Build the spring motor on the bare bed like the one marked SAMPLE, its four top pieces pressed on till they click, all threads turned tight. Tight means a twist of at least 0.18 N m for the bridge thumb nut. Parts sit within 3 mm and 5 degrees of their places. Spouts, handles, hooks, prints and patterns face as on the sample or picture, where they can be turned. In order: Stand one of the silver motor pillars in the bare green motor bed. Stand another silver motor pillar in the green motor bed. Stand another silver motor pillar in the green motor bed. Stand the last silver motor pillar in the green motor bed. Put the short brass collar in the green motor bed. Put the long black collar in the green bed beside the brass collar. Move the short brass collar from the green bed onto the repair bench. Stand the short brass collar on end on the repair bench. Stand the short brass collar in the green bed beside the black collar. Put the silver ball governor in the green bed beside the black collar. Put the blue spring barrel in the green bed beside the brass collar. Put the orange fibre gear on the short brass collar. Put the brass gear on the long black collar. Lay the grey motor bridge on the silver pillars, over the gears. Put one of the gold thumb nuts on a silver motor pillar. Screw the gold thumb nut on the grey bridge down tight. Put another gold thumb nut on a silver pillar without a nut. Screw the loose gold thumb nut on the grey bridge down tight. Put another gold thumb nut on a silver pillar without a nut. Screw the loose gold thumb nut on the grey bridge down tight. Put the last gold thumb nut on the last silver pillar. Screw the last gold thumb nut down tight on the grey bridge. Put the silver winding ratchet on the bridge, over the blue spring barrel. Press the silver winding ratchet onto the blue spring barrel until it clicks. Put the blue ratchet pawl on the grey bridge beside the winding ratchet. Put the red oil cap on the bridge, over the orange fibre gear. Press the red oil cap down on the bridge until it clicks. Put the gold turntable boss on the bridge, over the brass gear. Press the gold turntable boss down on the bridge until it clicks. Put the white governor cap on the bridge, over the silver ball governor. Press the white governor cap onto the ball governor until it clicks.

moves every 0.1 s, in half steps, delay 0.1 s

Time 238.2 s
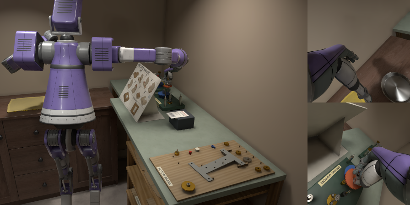C523 R532639667498600502444497583005t515535625i525555626m507555625r490543556e516573585 L337617697500600500508500400096t515512623i521394624m504394625r487393622e289604629

hold
hold
hold
hold
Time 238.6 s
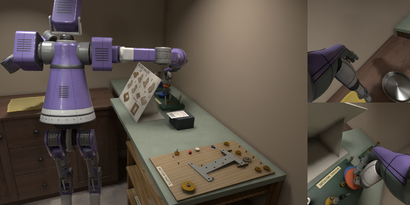C523 R530639669498600502443497582005t515535624i524555626m507555625r490543556e516573587 L336617697500600500509500400096t515512623i521394624m504394625r487393622e288604628

hold
hold
hold
R497508499
R494514499500498500500
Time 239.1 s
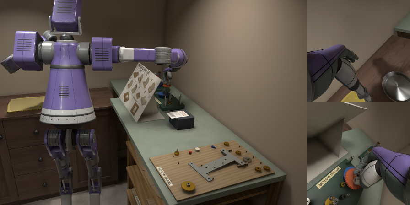C523 R530639669498600502443497582005t516535624i524555626m507555625r490543556e516573587 L336617697500600500509500400096t515512623i521394624m504394625r487393622e288604628

R494516499
R497510499
R500506500
hold
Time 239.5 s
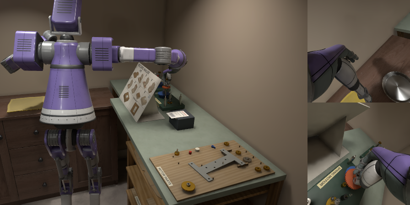C523 R529641669498600502442497582005t516535624i524555626m507555625r490543556e516573587 L336617697500600500509500400096t515512623i521394624m504394625r487393622e288604628

Rt502518494m499494497
hold
hold
R498504501503500505500
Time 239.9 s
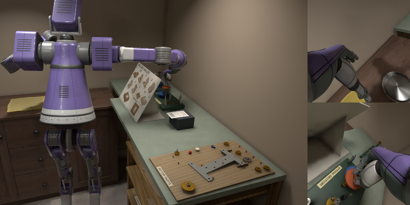C523 R530642669498600502442497582005t515535624i524555626m506555625r490543556e516573587 L336617697500600500509500400096t515512623i521394624m504394625r487393622e288604628

R499508503505500509500
R499512503505500509500
R499512503
R500512500
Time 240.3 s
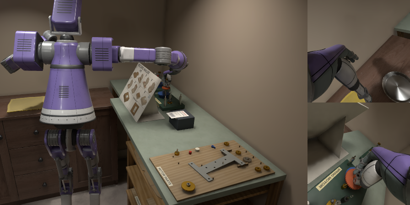C523 R529643669493600505442492581005t514535624i524555626m506555625r490543556e516574588 L336617697500600500509500400096t515512623i521394624m504394625r487393622e288604628

R500512500
R499514498
R500500500
hold
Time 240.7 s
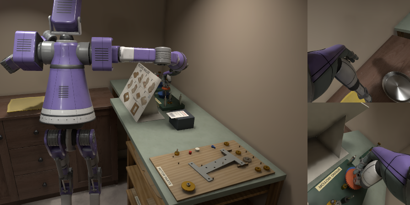C523 R529644670493600506443491581005t514535624i524555626m506555625r490543556e516574589 L335617697500600500509500400096t515512623i521394624m504394625r487393622e288604628

R502500499
hold
hold
hold
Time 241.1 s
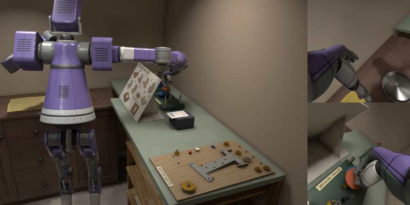C523 R529644669493600505443492581005t514535624i524555626m506555625r490543556e516574589 L336617697500600500509500400096t515512623i521394624m504394625r487393622e288604628

hold
R500500500497500499500
R499498498494500501500
R499502498
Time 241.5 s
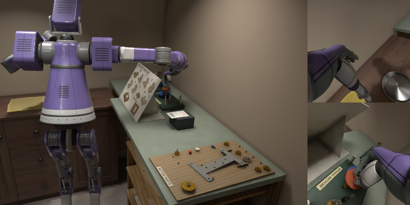C523 R529644669493600504443493581005t514535624i524555626m506555625r490543556e516574589 L336617697500600500509500400096t515512623i521394624m504394625r487393622e288604628

R500508500
R500512500
R500512500
R500512500
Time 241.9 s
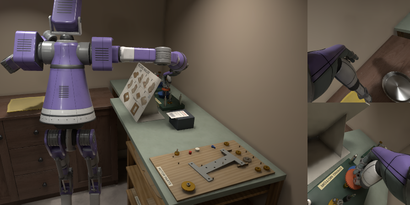C523 R529646669492600503443494582005t514535624i524555626m506555625r490543556e516574590 L336617697500600500509500400096t515512623i521394624m504394625r487393622e288604628

R500510500
R500500500
hold
hold
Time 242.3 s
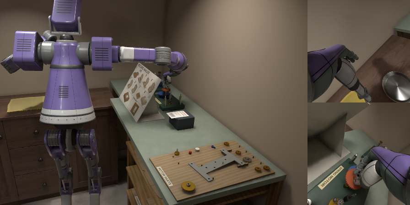C523 R529646669493600503443494582005t514535624i524555626m506555625r490543556e516575591 L336617697500600500509500400096t515512623i521394624m504394625r487393622e288604628

L500498500
hold
hold
hold
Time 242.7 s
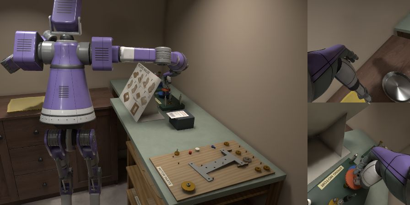C523 R529646669492600503443494582005t514535624i524555626m506555625r490543556e516575591 L336617697500600500509500400096t515512623i521394624m504394625r487393622e288604628

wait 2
R498500501
hold
R498504501
R500506500
R500506500
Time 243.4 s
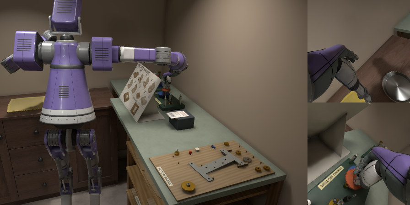C523 R529647669492600503443494582005t514535624i524555626m506555625r490543556e516575591 L336617697500600500509500400096t515512623i521394624m504394625r487393622e288604628

hold
hold
R500502500
R500512500
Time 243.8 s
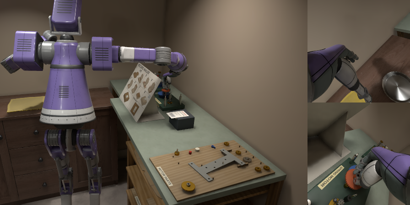C523 R529647669492600503443494582005t514535624i524555626m506555625r490543556e516575591 L336617697500600500509500400096t515512623i521394624m504394625r487393622e288604628

R500524500
R500532500
R500534500
R500532500
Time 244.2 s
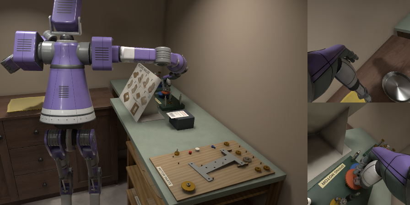C523 R529652669492600503443494582005t514535624i524555626m506555625r490543556e516575593 L336617697500600500509500400096t515512623i521394624m504394625r487393622e288604628

R500526500
R500516500
hold
hold
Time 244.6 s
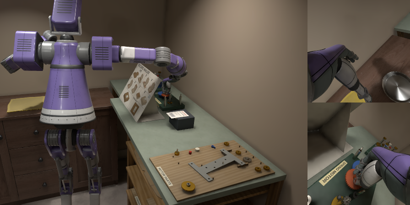C523 R529657669492600503443494582005t514534624i524555626m506555625r490543556e516576595 L336617697500600500509500400096t515512623i521394624m504394625r487393622e288604628

hold
Rt502510497i499494498m500497499
Rt501500500i500499500m500499500
Rt500499500i500501500m500501500
Rt500499500i499502500m500502500
Rt500499500i499502500m500503500
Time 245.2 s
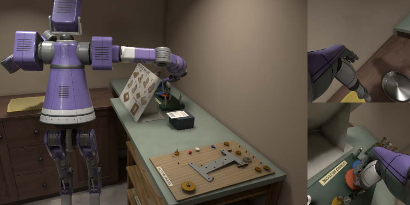C523 R529657669492600503443494582009t514532625i524556626m506556625r490543556e516576595 L336617697500600500509500400096t515512623i521394624m504394625r487393622e288604628

Rt500498500i500503500m500503500
Rt500494500i500509499m500507500r500498504
Rt501496500i500507499r500499505
Rt501499500r500499505
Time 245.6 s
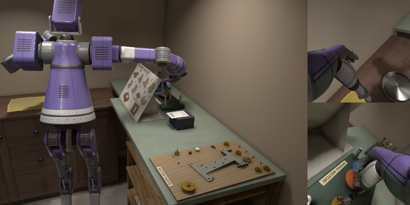C523 R529657669492600503443494582018t514529625i524562626m506562625r490542558e516576595 L336617697500600500509500400096t515512623i521394624m504394625r487393622e288604628

Ri500501500r500499505
R501488497t500497500i500504500m500505500r500499505
R501466494t500491500i500509500m500510500r500499504
R509450473500506500500t500485500i500514500m500515500
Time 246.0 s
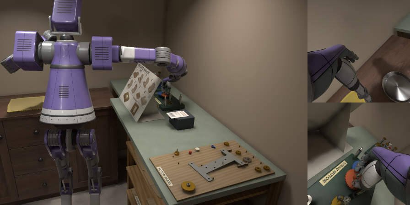C523 R529656669493600502443494582022t515528625i524566625m506565625r490541564e516576595 L336617697500600500509500400096t515512623i521394624m504394625r487393622e288604628

R522450437500514500500t500483500i500517500m500517500
R536464403500522500500t500487500
R543484380500526500500
R545500371500526500500e479496393
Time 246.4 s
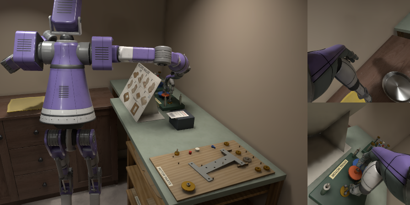C523 R533647658493600503450494586058t515511625i524584626m506584625r490541566e516572581 L336617697500600500509500400096t515512623i521394624m504394625r487393622e288604628

R546508373500526500500e475518398
R547510370500526500500e467524400
R545508371500526500500
R545508374498526501500
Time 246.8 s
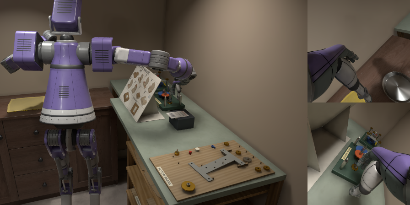C523 R544648629494600505469493595062t515508625i524585625m506585625r490541566e510573559 L336617697500600500509500400096t515512623i521394624m504394625r487393622e288604628

R541506391498524501500
R530506418500518500500
R520504445500512500500
R511500472
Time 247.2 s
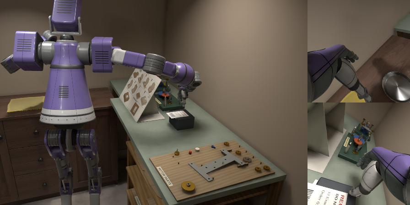C523 R551649608495600506484493598062t515508625i524585625m506585625r490541566e504575547 L336617697500600500509500400096t515512623i521394624m504394625r487393622e288604628

R505500490
hold
hold
hold
B499499497
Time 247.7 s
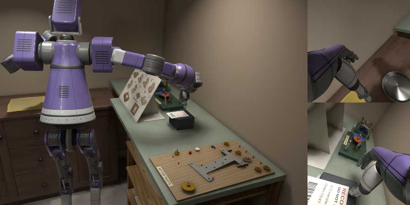C523 R552649606495600506485493599062t515508625i524585625m506585625r490541566e504576546 L336617697500600500509500400096t515512623i521394624m504394625r487393622e288604628

B496498488
B491496474
B487494459
B482491446
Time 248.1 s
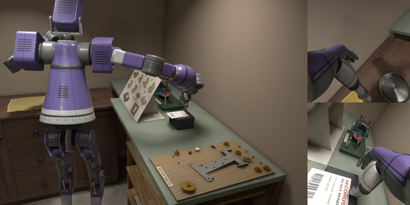C523 R555649596495600506490494599062t515508625i524585625m506585625r490541566e503575541 L342618698500600500504500400096t515512623i521394624m504394625r487393622e290604630

B479490436
B476489428
B475489423
B474488422
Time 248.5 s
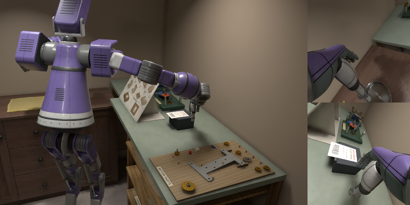C523 R560649557496600507508494599062t515508625i524585625m506585625r490541566e500575514 L371617696500600500485500401096t515512623i521394624m504394625r487393622e305604638

B474488422
B474488424
B477490431
B480491439
